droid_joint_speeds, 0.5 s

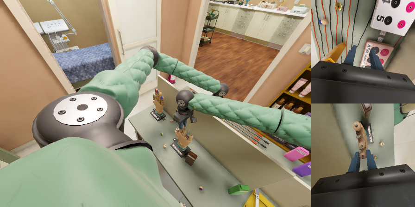R joints 80 -6 -105 99 -100 86 18, 489 304 1044, 0 -14 -99, -100 0 0, 19. L joints 77 46 -103 90 80 -67 -43, 812 306 952, 0 0 -100, -100 0 0, 38. Torso joints 916. Base. Head 53 46. Camera 116 72 1675, 41 55 -73, 80 -60 -1

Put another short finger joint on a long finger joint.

[0.00, 0.00, 0.00, 0.00, 0.00, 0.00, 0.00, 0.66, 0.00, 0.00, 0.00, 0.00, 0.00, 0.00, -0.01, 0.61, 0.000, 0.000, 0.000, 0.000, 0.00, 0.00]
